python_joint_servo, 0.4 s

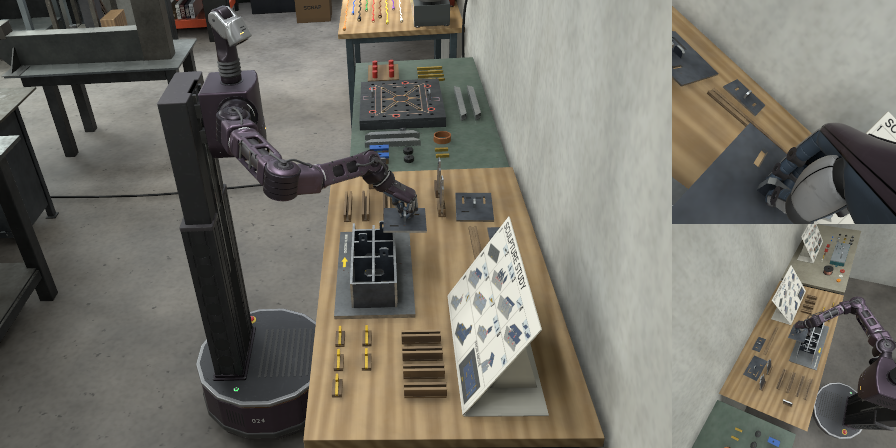R joints 82 64 -94 105 51 -56 57, 543 -271 185, 3 -1 -100, 100 -5 3, 0, tips 13 32 104, 20 44 106, 5 44 104, -9 34 52, -17 32 45. Torso joints 773. Base. Camera 477 -1885 1246, -7 83 -56, 100 3 -7
arm.servo_j([1.424, 1.111, -1.632, 1.835, 0.889, -0.973, 1.003])
arm.gripper.move(0.000)
arm.move_thumb(0.013, 0.032, 0.104)
arm.move_index(0.020, 0.044, 0.106)
arm.move_middle(0.005, 0.044, 0.104)
arm.move_ring(-0.009, 0.034, 0.052)
arm.move_little(-0.017, 0.032, 0.045)
torso.move(0.773)
base.move(0.000, 0.000, 0.000)

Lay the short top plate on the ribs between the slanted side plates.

arm.servo_j([1.376, 1.254, -1.657, 2.212, 0.713, -1.079, 1.222])
arm.move_thumb(0.020, 0.071, 0.076)
arm.move_index(0.013, 0.020, 0.092)
arm.move_middle(0.003, 0.025, 0.091)
